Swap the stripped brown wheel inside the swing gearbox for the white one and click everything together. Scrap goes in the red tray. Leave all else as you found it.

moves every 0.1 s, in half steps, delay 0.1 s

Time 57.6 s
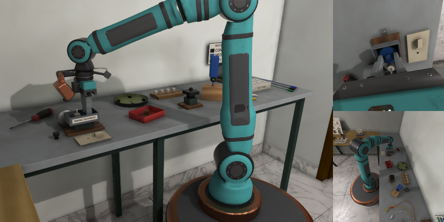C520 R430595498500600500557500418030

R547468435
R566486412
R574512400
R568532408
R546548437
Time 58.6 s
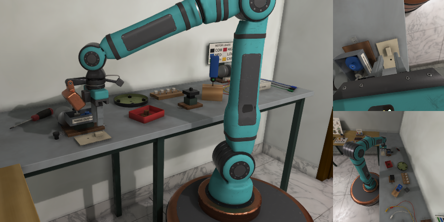C520 R444599477500600500557500418030

hold
hold
hold
R503514499
R503530499
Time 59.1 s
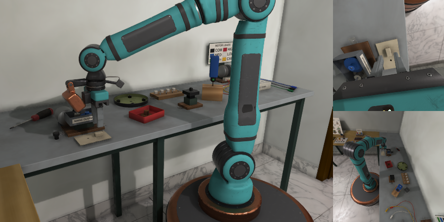C520 R445599477500600500557500418030

R503544499
R503546499
R503538499
R503526499
hold
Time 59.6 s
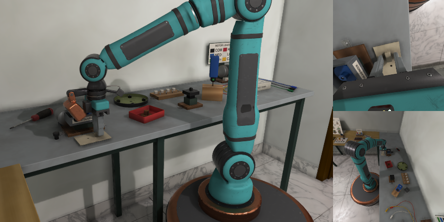C520 R445608477500600500557500418030

hold
hold
R503498499500500500470
hold
hold
hold
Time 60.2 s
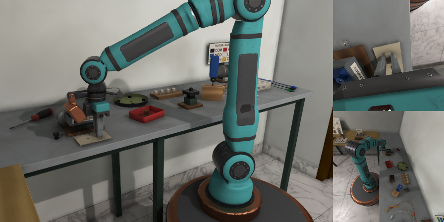C520 R445609477500600500557500418014

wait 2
R502476501
R502450501
R498410506
R493384514
R477376533
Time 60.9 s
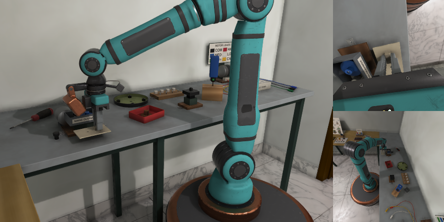C520 R444600478500600500557500418014

R463388554
R447422580
R436460597
R439494592
R453514572
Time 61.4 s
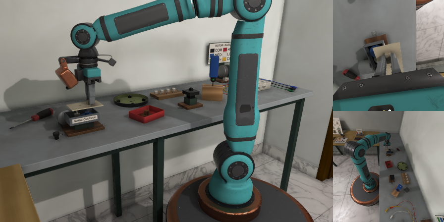C520 R435583491500600499557499418014

R473522542
R489522519
hold
R503508499
hold
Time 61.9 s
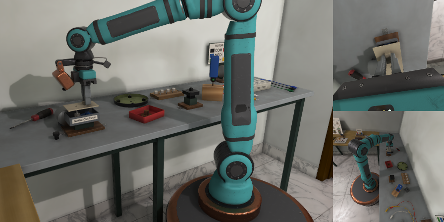C520 R430587499500600500557500418014

hold
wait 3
R503500499
R503504499
R503510499
R501512498
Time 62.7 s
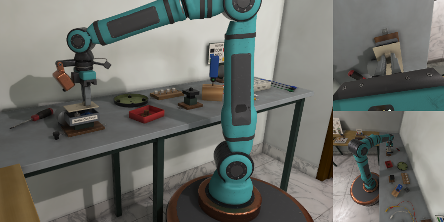C520 R430588499500600500557500418014

R501512498
R503510499
R503510499
R502510501
R502512501
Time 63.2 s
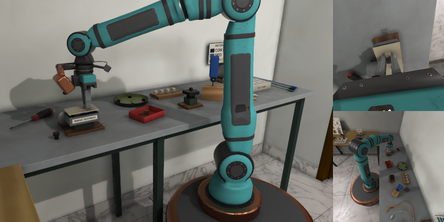C520 R430591498500600500557500418014

R502512501
R503512499
R503510499
R503514499
R503518499
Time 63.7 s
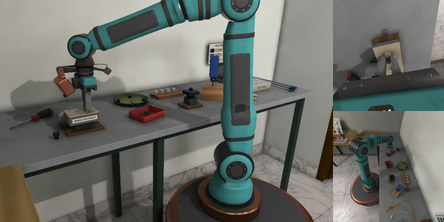C520 R430593499500600500557500418014

R503522499
R501524498
R501530498
R501534498
R501538498
R501498498500500500500
hold
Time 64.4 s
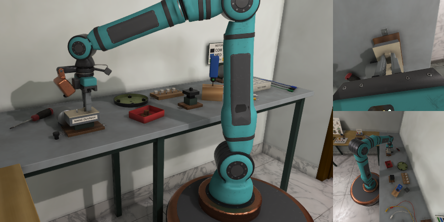C520 R430593499499600500557500418015

hold
hold
hold
hold
R502494501
R502490501
hold
hold
R503496499
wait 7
R503498499500500500516
hold
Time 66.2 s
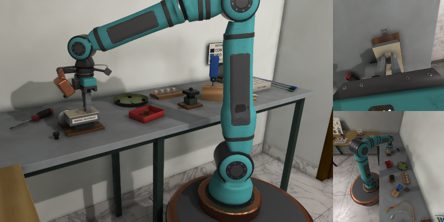C520 R430593499500600500557500418014

hold
hold
hold
R503484499
R501462498500500500509
R492450490
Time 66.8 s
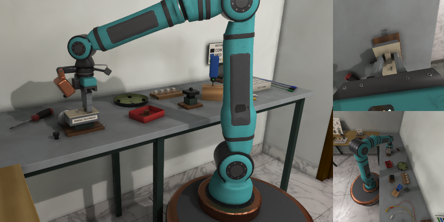C520 R430593499500600500557500418030

R479454474
R457468449
R438482424
R424494406
R418508397
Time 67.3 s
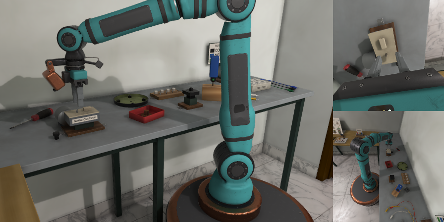C520 R422585490500600500557500418039

R425528407
R438552424
R460564448
R479560474
R495544489
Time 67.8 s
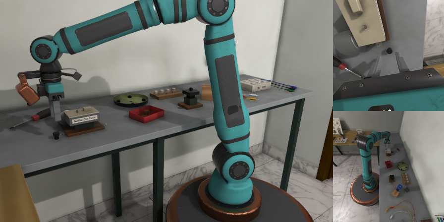C520 R409594474500600500557500418039

R501528498
R503514499
hold
hold
hold
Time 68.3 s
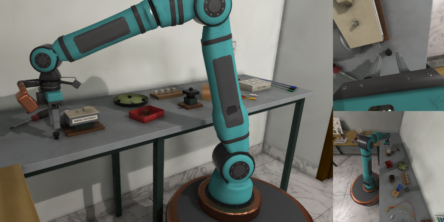C520 R408599473500600500557500418039

hold
hold
hold
R501496498
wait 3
R503514499
R503532499502500501500
R503546499
R503548499
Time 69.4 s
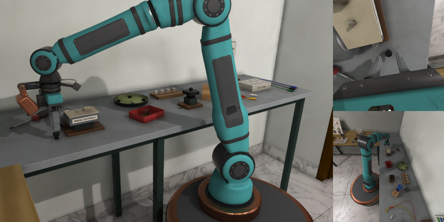C520 R408603473500600500557500418039

R503540499
R503528499
hold
R503504499
hold
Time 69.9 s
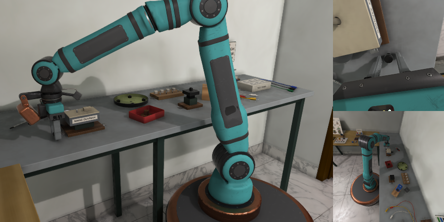C520 R408610473500600500557501418039

R503498499500500500461
hold
hold
hold
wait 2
R503476499
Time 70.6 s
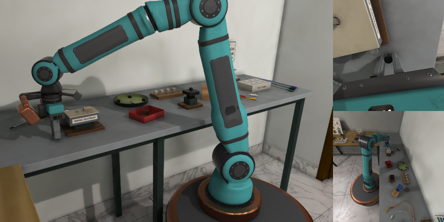C520 R408610473500600500557500418021

R502450501
R507414505
R509388511
R521378526
R533382544
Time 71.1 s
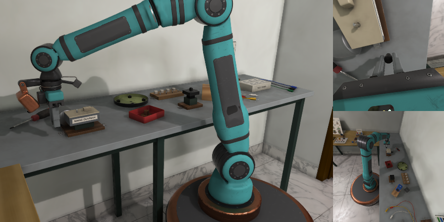C520 R409596474499600500557500418021

R551416571
R561450588
R561488588
R551508571
R533518544
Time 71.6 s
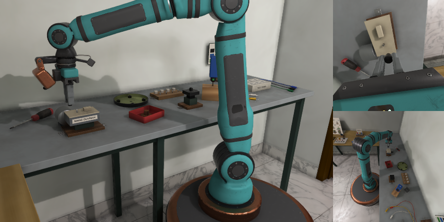C520 R419583489499600500556500417021

R517520521
hold
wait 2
R503498499
hold
hold
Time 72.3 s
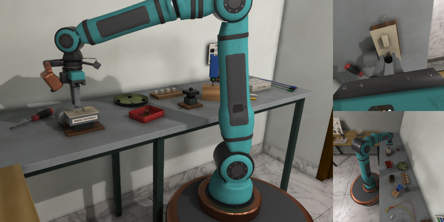C520 R422587493500600500557500418021

hold
R501500498
R501504498
R503508499
R503510499
R503510499
R503510499
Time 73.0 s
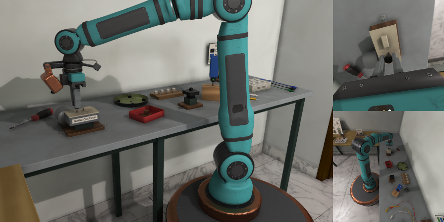C520 R422588493500600500557500418021

R503510499
R503510499
R503510499
R503512499
R503512499
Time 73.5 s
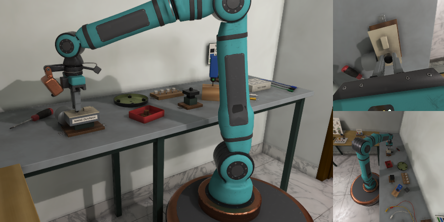C520 R422591493500600500557500418021

R503516499
R503522499
R503526499
R503530499499500497500
R503532499
R503536499
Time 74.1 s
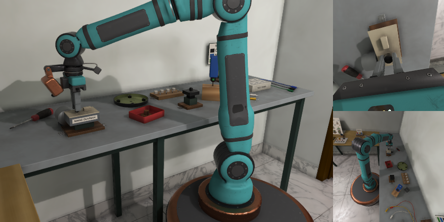C520 R422591493499600500557501418021

R503536499
R503534499
hold
R503528499
hold
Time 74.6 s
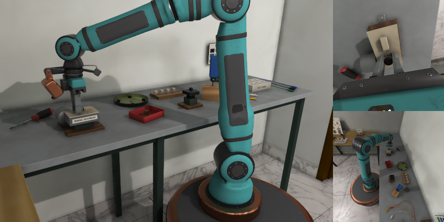C520 R422593493500600500557500418021

R503522499
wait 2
R503506499
R503496499
R503492499
hold
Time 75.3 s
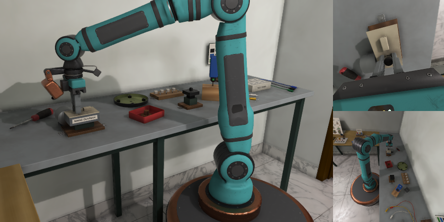C520 R422593493500600500557500417021

hold
hold
R503496499
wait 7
R503498499500500500518
hold
hold
hold
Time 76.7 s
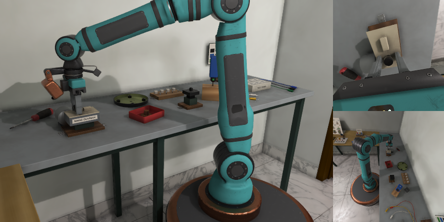C520 R422593493500600500556500417039

R503492499500500500516
R503472499
R501446498
R501414498
R501398498
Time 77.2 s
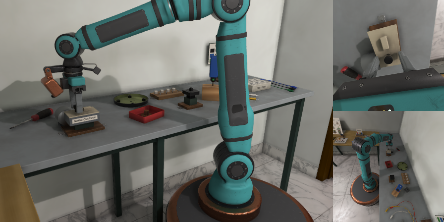C520 R422590493500600500556500417055

R503404499
R503424499
R503454499
hold
hold
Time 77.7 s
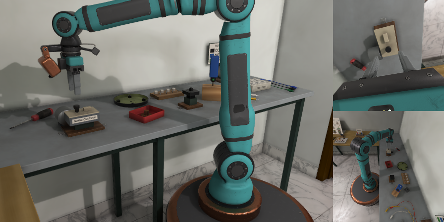C520 R422573493500600500556500417055

hold
hold
hold
hold
hold
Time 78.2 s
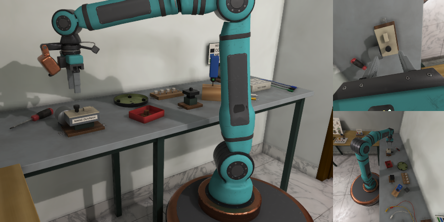C520 R422573493500600500556500417055

hold
hold
hold
hold
hold
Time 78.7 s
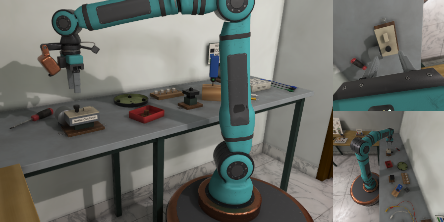C520 R422573493500600500556500417055

done
